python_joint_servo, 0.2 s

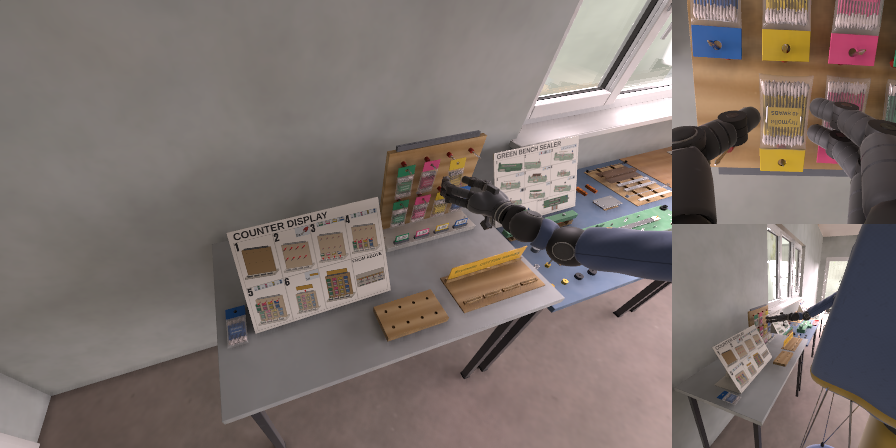R joints 76 74 -113 109 27 -18 -11, 867 -451 1019, 95 26 -19, -26 97 2, 51, tips 0 -37 177, 15 36 178, -15 37 177. Torso joints 777. Base. Camera 136 -15 1596, 71 -5 -70, -8 -100 -1
arm.servo_j([1.327, 1.299, -1.969, 1.904, 0.466, -0.313, -0.197])
arm.gripper.move(0.051)
arm.move_thumb(0.000, -0.037, 0.177)
arm.move_index(0.015, 0.036, 0.178)
arm.move_middle(-0.015, 0.037, 0.177)
torso.move(0.777)
base.move(0.000, 0.000, 0.000)

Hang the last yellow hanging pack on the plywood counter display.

arm.servo_j([1.263, 1.257, -1.970, 1.850, 0.633, -0.277, -0.242])
arm.gripper.move(0.036)
arm.move_thumb(0.000, -0.030, 0.175)
arm.move_index(0.015, 0.028, 0.177)
arm.move_middle(-0.015, 0.034, 0.177)
